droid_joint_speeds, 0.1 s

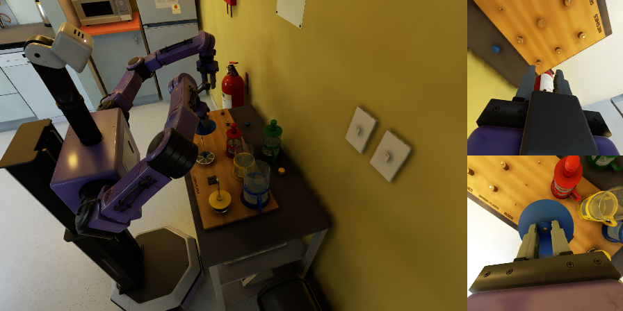R joints 131 10 80 99 94 79 19, 410 113 236, 25 25 -93, 71 -70 0, 25. L joints 118 67 81 84 -28 -137 -64, 508 430 227, 0 0 -100, -71 70 0, 35. Torso joints 666. Base. Camera 321 -675 818, 18 69 -70, 96 -29 -3

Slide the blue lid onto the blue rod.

[-0.06, -0.07, -0.02, 0.04, -0.06, -0.09, 0.14, 0.78, 0.00, -0.01, 0.00, 0.00, 0.00, 0.00, 0.01, 0.63, 0.000, 0.000, 0.000, 0.00]
